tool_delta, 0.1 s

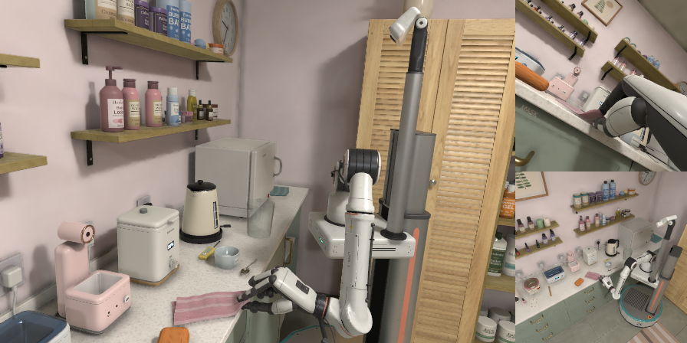R -7 558 896, -86 45 24, -44 -89 12, 0, tips 22 53 177, 24 75 179, 9 62 97, -14 57 86, -30 57 78. Camera 585, 1 21 98, 100 -5 0

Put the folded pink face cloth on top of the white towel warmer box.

R500533495510499501500t502532488i505466485m500500497r500501496l500501498
